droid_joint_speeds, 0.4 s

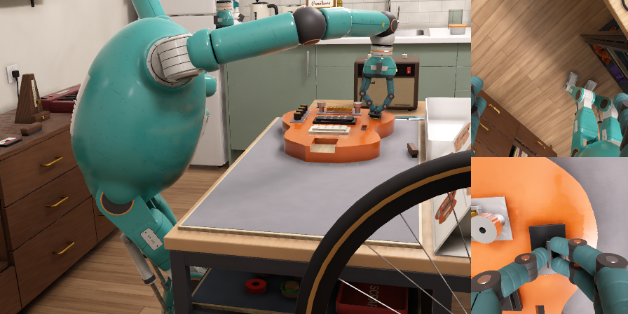R joints 120 40 -97 52 114 -88 60, 631 -144 940, -8 -1 -100, 89 -45 -7, 0, tips 0 -9 145, 12 8 147, -12 9 146. L joints 74 139 -48 122 -54 85 -57, 289 452 1054, 0 0 -100, 34 -94 0, 126, tips 0 75 145, 12 -74 147, -12 -74 147. Torso joints 420. Base. Camera -38 -1761 1324, 15 95 -29, 99 -17 -4

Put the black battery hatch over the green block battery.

[-0.01, -0.03, 0.01, -0.05, -0.01, 0.02, -0.02, 1.00, 0.000, 0.000, 0.000, 0.000, 0.000, 0.000, 0.000, 0.000, 0.000, 0.00, 0.00, 0.00, 0.00, 0.00, 0.00, 0.00, 0.00, 0.000, 0.000, 0.000, 0.000, 0.000, 0.000, 0.000, 0.000, 0.000, 0.000, 0.000, 0.000, 0.000]
